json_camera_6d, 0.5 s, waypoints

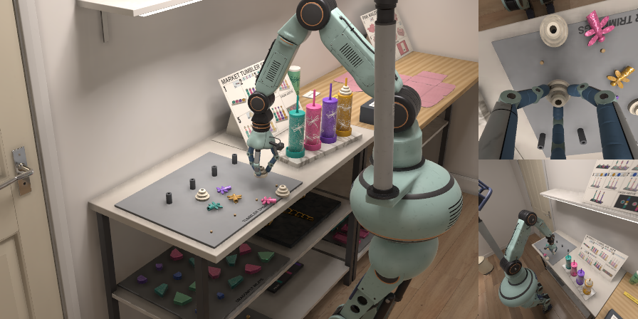R 74 33 2169, 1 90 44, -97 10 -20, 33, tips 0 -24 146, 21 12 146, -21 12 146. Base. Camera 1057, 0 -90 -44
{"arm": {"position": [0.074, 0.033, 2.169], "rotation": [0.223, 0.424, -0.878, -0.975, 0.103, -0.198], "gripper": 0.033, "thumb": [0.000, -0.024, 0.146], "index": [0.021, 0.012, 0.146], "middle": [-0.021, 0.012, 0.146]}, "base": [0.000, 0.000, 0.000]}

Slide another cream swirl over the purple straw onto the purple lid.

{"arm": {"position": [0.145, -0.090, 2.184], "rotation": [-0.219, 0.408, -0.886, -0.975, -0.049, 0.218], "gripper": 0.017, "thumb": [0.000, -0.020, 0.144], "index": [0.016, 0.008, 0.144], "middle": [-0.015, 0.009, 0.144]}, "base": [0.000, 0.000, 0.000]}
